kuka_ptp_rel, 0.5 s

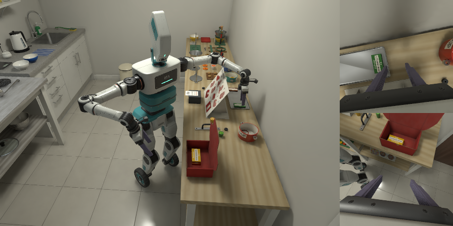R joints 82 92 -80 114 -74 71 -37, 406 -367 188, 23 35 -91, 83 -55 0, 100. L joints 85 78 -91 80 -94 80 44, 451 568 117, 8 7 -99, 67 -75 0, 64. Torso joints 389. Base. Camera 1192 -901 1166, -59 53 -61, 67 75 0

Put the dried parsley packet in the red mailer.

R: PTP_REL {A1 -0.03, A2 -0.02, A3 -0.03, A4 -0.10, A5 0.03, A6 -0.03, A7 -0.09}
L: PTP_REL {A1 -5.48, A2 8.27, A3 -1.47, A4 -2.93, A5 3.26, A6 -7.44, A7 -10.58}
